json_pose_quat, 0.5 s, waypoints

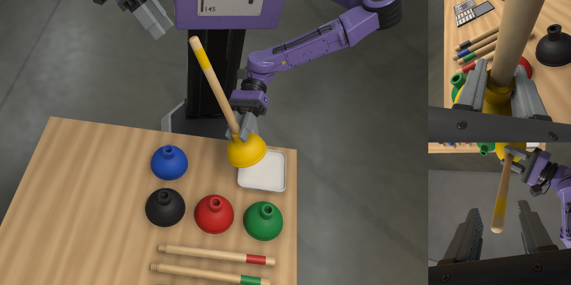R 429 -202 420, 47 59 -66, -88 32 -34, 44. L 555 -22 177, 87 -39 -30, -49 -71 -50, 31. Camera 1111 -182 990, -55 10 -83, 9 99 6
{"right": {"position": [0.429, -0.202, 0.420], "rotation": [0.403, -0.575, 0.706, 0.089], "gripper": 0.044}, "left": {"position": [0.555, -0.022, 0.177], "rotation": [0.037, -0.712, 0.376, -0.592], "gripper": 0.031}}

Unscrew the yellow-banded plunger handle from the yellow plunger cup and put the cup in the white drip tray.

{"right": {"position": [0.432, -0.186, 0.411], "rotation": [0.352, -0.503, 0.775, 0.150]}, "left": {"position": [0.565, 0.002, 0.182], "rotation": [0.143, -0.659, 0.432, -0.599], "gripper": 0.000}}
